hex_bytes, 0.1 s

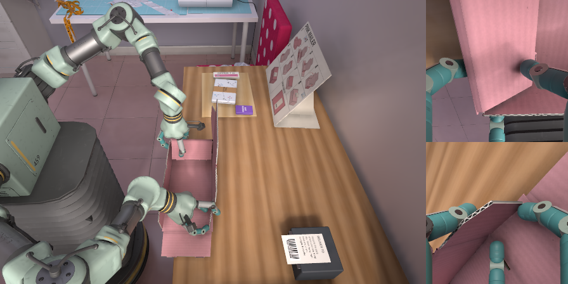R -5 767 376, 70 70 10, -70 71 -4, 50, tips 0 -33 146, 29 17 146, -29 16 147. L -122 737 633, 0 100 3, 43 3 -90, 56, tips 0 36 147, 32 -18 147, -31 -18 147. Base. Camera 1586, 1 75 66, 100 -1 0

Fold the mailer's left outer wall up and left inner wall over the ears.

8008008008008008008D38008008007F47F48078008008008008008008008008009ED800800800800800800800800800800800800
